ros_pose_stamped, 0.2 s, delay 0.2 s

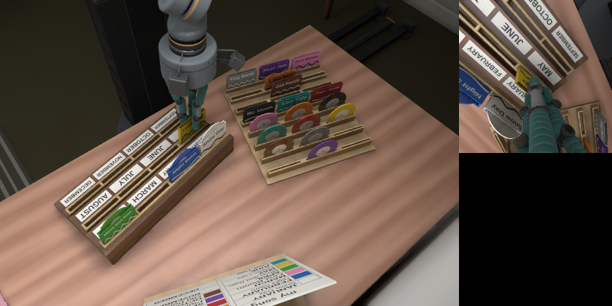R 467 -164 93, 1 -7 -100, -98 -19 0, 13. Base. Camera 922 -416 764, -43 33 -84, 61 79 0
pose: {position: {x: 0.4667, y: -0.1643, z: 0.0931}, orientation: {x: 0.770, y: -0.637, z: 0.028, w: 0.023}}
gripper: {position: 0.0135}
base: {forward: 0.0000, left: 0.0000, turn_left: 0.000}

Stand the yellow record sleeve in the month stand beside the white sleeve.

pose: {position: {x: 0.4677, y: -0.1670, z: 0.0830}, orientation: {x: 0.771, y: -0.637, z: 0.006, w: 0.003}}
gripper: {position: 0.0100}
